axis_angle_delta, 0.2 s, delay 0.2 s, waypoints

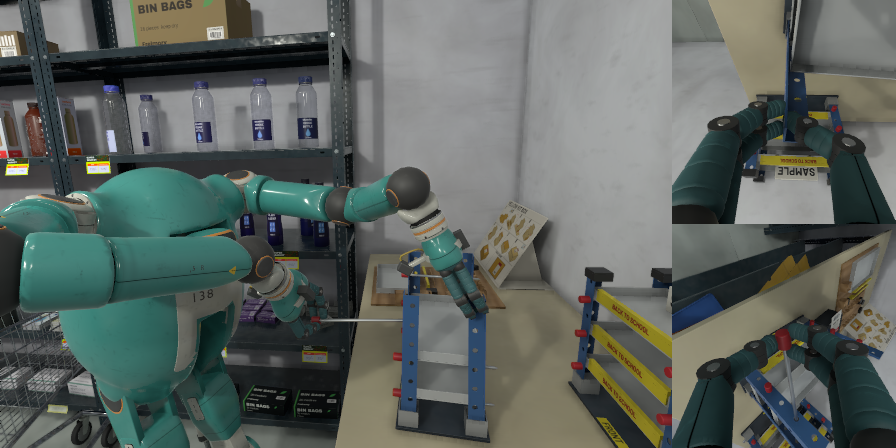R 391 6 205, 6 69 -72, -13 72 68, 7, tips 0 -14 145, 12 12 147, -12 9 146. L 678 54 258, 48 10 -87, -23 97 -1, 0, tips 0 8 144, 12 -5 146, -12 -5 145. Base. Camera 734 -578 539, -44 87 -21, 90 44 -3

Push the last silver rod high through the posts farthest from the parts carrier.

right position: 0.3 0.0 1.3; rotation: -0.21 0.98 0.00 4.5; gripper: 0.0; thumb: 0.0 1.7 -0.8; index: 0.0 -1.6 -0.7; middle: 0.0 -1.2 -0.5
left position: -0.1 0.0 0.0; rotation: 0.67 0.73 -0.14 0.1; thumb: 0.0 -2.3 -1.5; index: 0.0 1.9 -1.0; middle: 0.0 1.8 -1.0
base: 0.0 0.0 0.0
